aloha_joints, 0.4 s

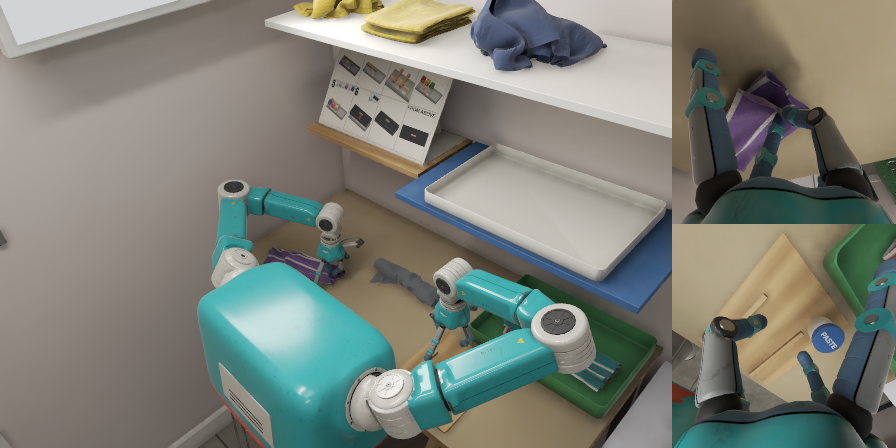R joints 107 61 -88 127 -81 72 -6, 381 -146 112, 10 7 -99, 5 -100 -6, 52, tips 0 -33 123, 96 0 108, 0 32 123, -94 0 110. L joints 70 78 -66 124 -93 87 -16, 388 321 31, -2 8 -100, 21 -97 -9, 0, tips 0 7 122, 84 0 118, 0 -3 127, -83 0 118. Torso joints 304. Base. Camera -380 -707 1153, 50 63 -59, 74 -66 -8
[1.213, 1.356, -1.155, 2.164, -1.620, 1.526, -0.276, 0.00, 0.000, 0.007, 0.122, 0.084, 0.000, 0.118, 0.000, -0.003, 0.127, -0.083, 0.000, 0.118, 1.868, 1.058, -1.534, 2.211, -1.418, 1.252, -0.105, 0.41, 0.000, -0.033, 0.123, 0.096, 0.000, 0.108, 0.000, 0.032, 0.123, -0.094, 0.000, 0.110, 0.304, 0.000, 0.000, 0.000]

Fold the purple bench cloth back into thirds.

[1.215, 1.311, -1.153, 2.156, -1.623, 1.516, -0.260, 0.00, 0.000, -0.010, 0.112, 0.078, 0.000, 0.121, 0.000, 0.027, 0.105, -0.075, 0.000, 0.122, 1.868, 1.058, -1.534, 2.211, -1.419, 1.252, -0.105, 0.41, 0.000, -0.032, 0.123, 0.097, 0.000, 0.108, 0.000, 0.033, 0.123, -0.097, 0.000, 0.107, 0.304, 0.000, 0.000, 0.000]
